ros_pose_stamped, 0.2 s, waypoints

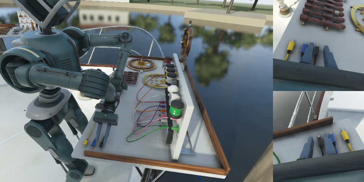R 336 -243 918, -4 -81 -58, -100 5 0, 27. L 341 239 918, 1 81 -59, 100 -2 -1, 27. Base. Camera 516 -734 1494, -6 85 -52, 99 10 6
right_pose: {position: {x: 0.3355, y: -0.2435, z: 0.9177}, orientation: {x: 0.615, y: -0.643, z: 0.313, w: 0.331}}
right_gripper: {position: 0.0273}
left_pose: {position: {x: 0.3407, y: 0.2387, z: 0.9181}, orientation: {x: -0.637, y: -0.624, z: -0.320, w: 0.320}}
left_gripper: {position: 0.0267}
base: {forward: 0.0000, left: 0.0000, turn_left: 0.000}

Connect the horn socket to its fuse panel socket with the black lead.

right_pose: {position: {x: 0.3359, y: -0.2454, z: 0.9024}, orientation: {x: 0.612, y: -0.647, z: 0.311, w: 0.333}}
left_pose: {position: {x: 0.3396, y: 0.2397, z: 0.9027}, orientation: {x: -0.639, y: -0.622, z: -0.321, w: 0.319}}
base: {forward: 0.0001, left: 0.0000, turn_left: 0.000}
